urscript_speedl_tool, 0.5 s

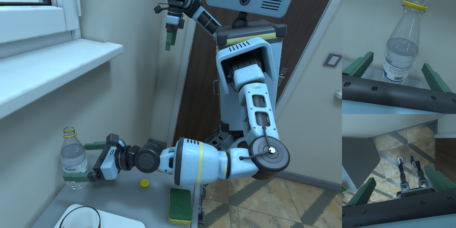R 25 184 899, 0 100 0, 19 0 98, 110. L -204 436 386, -96 28 6, 7 1 100, 110. Camera 537, 8 53 85, 99 -14 0

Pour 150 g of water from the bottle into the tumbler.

speedl(in_tool([0.000, 0.000, 0.000, 0.00, 0.00, 0.00]), a=5) # right
rq_move(0) # right
speedl(in_tool([0.003, 0.000, 0.045, 0.00, 0.01, 0.01]), a=5) # left
rq_move(0) # left
